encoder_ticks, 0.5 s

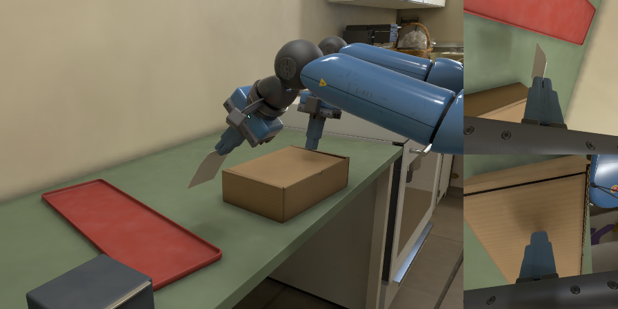R joints -20 14 89 11 -97 -75, 506 -17 898, 5 21 -98, -99 -10 -7, 0. L joints 12 -18 124 4 -62 -96, 472 289 961, 70 9 -71, 70 9 71, 0. Torso joints 756. Base. Camera -91 750 1172, 73 -62 -30, -65 -76 -2
1821,2210,3064,2171,948,1200,0,2190,1849,3462,2092,1344,961,0,756,0,0,2048

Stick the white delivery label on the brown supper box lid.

1839,2266,2992,2176,951,1182,0,1864,1854,3421,1815,1393,1326,0,756,0,0,2048
